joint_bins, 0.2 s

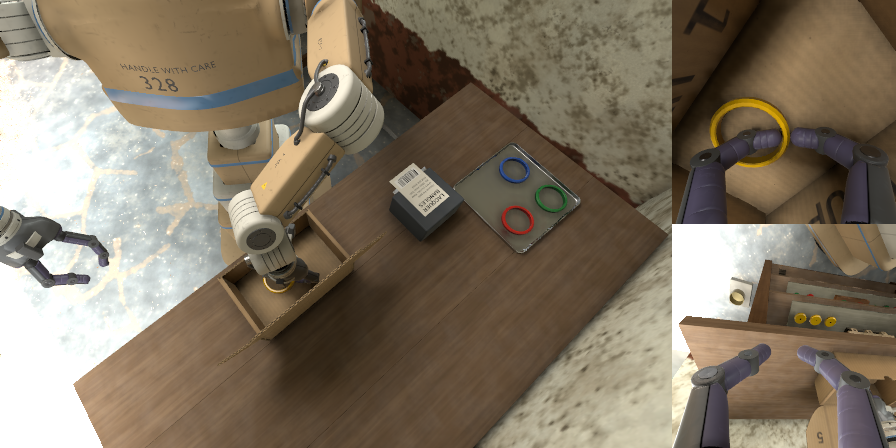R joints 124 40 -114 109 -60 15 31, 437 -217 971, 20 26 -94, -67 74 6, 26, tips 0 -21 146, 0 21 147. L joints 104 4 -125 72 -60 21 60, 461 143 823, 0 0 -100, 19 98 0, 8, tips 0 14 130, 0 -10 130. Torso joints 451. Base. Camera 633 251 1585, -36 0 -93, 9 100 -3

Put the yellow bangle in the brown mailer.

128 128 128 128 128 128 128 54 128 128 128 128 128 128 128 128 128 128 128 128 128 54 128 131 128 128 124 128 128 128 128 128
